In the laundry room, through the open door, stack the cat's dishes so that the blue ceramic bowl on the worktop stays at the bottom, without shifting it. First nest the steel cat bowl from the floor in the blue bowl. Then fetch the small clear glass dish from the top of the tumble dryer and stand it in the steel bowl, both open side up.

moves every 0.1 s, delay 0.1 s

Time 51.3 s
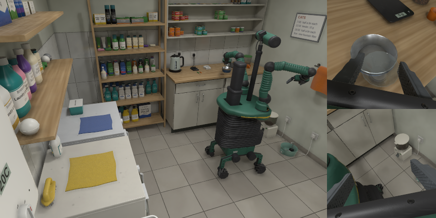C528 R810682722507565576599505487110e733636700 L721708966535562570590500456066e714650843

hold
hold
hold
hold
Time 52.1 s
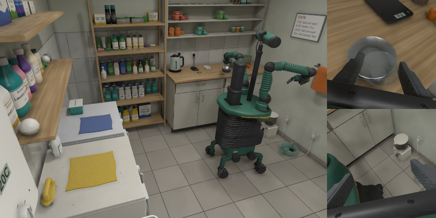C528 R810682721507565576599505486110e733636700 L722710971535562570589500455066e714654849

L504520529
L506519522
L506516513
L504515507
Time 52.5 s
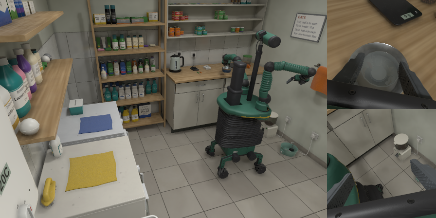C528 R810682722507565576599505486110e733636700 L724719984535563570589500455066e714665860

L502513503
L501511502
L500508500
L500504500
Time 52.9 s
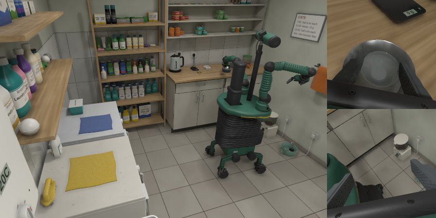C528 R810682721507565576599505486110e733636700 L725726987535562570589500455066e714669863

hold
L500498499
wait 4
L501498499
hold
